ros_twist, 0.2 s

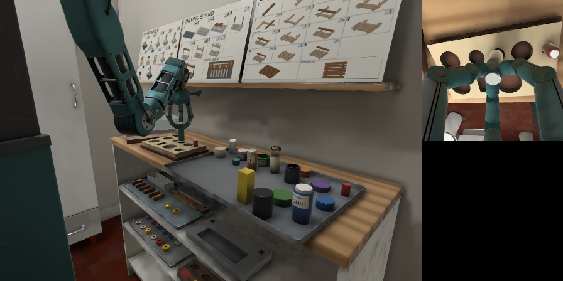R 500 126 105, 12 9 -99, -79 -60 -15, 19, tips 0 -17 150, 16 9 151, -15 9 151. Camera -217 -525 287, 79 55 -25, 57 -82 -1

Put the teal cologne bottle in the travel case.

twist: {linear: {x: -0.003, y: -0.001, z: -0.020}, angular: {x: -0.08, y: 0.11, z: 0.09}}
gripper: {position: 0.017}
thumb: {thumb_x: 0.000, thumb_y: 0.000, thumb_z: 0.000}
index: {index_x: 0.000, index_y: 0.000, index_z: 0.000}
middle: {middle_x: 0.000, middle_y: 0.005, middle_z: 0.000}
